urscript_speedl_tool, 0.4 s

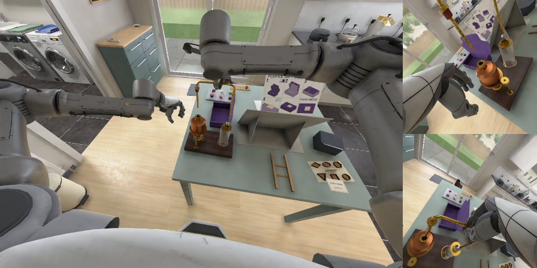R 68 308 508, 0 100 1, 44 -1 90, 0, tips 18 46 133, 26 54 135, 6 52 133, -11 46 60. L -130 493 507, 0 100 -1, -63 -1 -78, 42, tips 14 -22 134, 25 -80 135, 7 -80 135, -11 -43 71. Base. Camera 734, 0 78 63, 100 0 0

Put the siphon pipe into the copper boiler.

speedl(in_tool([0.008, 0.003, 0.029, 0.01, 0.01, 0.01]), a=5) # right
rq_move(255) # right
set_thumb([0.000, 0.000, 0.000]) # right
set_index([0.000, 0.000, 0.000]) # right
set_middle([0.000, 0.000, 0.000]) # right
set_ring([0.000, 0.000, 0.000]) # right
speedl(in_tool([0.000, 0.000, 0.000, 0.00, 0.00, 0.00]), a=5) # left
rq_move(152) # left
set_thumb([0.000, 0.000, 0.000]) # left
set_index([0.000, 0.000, 0.000]) # left
set_middle([0.000, 0.000, 0.000]) # left
set_ring([0.000, 0.000, 0.000]) # left
set_base([0.000, 0.000, 0.000])
